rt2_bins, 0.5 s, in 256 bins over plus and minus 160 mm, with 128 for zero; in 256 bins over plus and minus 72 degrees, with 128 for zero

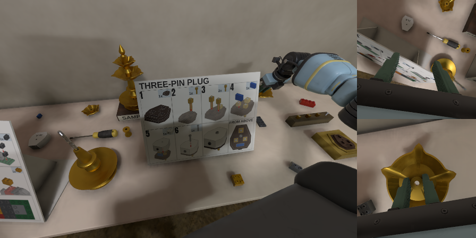R 631 -653 69, 41 -5 -91, -11 -99 0, 23. L 583 360 331, 31 -2 -95, -7 -100 0, 64. Base. Head -20 46. Camera 206 -28 484, 65 -24 -72, -34 -94 0

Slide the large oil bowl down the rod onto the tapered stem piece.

0 90 161 206 127 128 160 255 128 128 128 128 128 128 107 128 128 128 128 128
